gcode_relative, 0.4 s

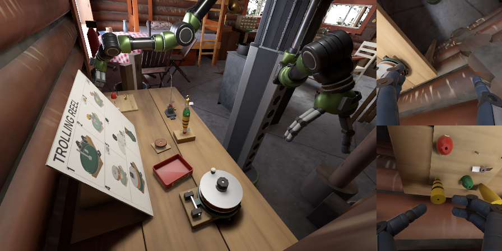R 754 -370 929, 42 4 -91, -10 100 0, 42, tips 0 -30 130, 12 29 131, -12 29 130. L 308 470 1034, 21 17 -96, -66 75 -1, 126, tips 0 75 145, 12 -74 147, -12 -74 147. Base. Camera 826 556 1318, -48 -65 -59, -83 54 9

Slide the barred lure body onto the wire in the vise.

T1 G91 G1 X1.0 Y-0.8 Z-0.9 A0.0 B0.0 C0.0 S41.6
T2 G91 G1 X-0.3 Y0.0 Z0.1
